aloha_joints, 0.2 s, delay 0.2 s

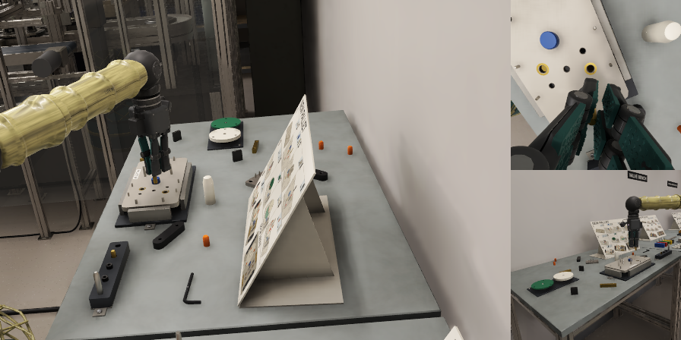R joints 138 71 50 116 -75 -90 20, 609 -430 126, 0 -1 -100, 34 -94 1, 9. Torso joints 533. Base. Camera 227 -1653 672, 42 80 -42, 86 -50 -8
[2.411, 1.243, 0.874, 2.024, -1.313, -1.576, 0.346, 0.08, 0.533, 0.000, 0.000, 0.000]

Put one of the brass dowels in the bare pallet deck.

[2.344, 1.173, 0.862, 1.995, -1.321, -1.479, 0.365, 0.00, 0.533, 0.000, 0.000, 0.000]
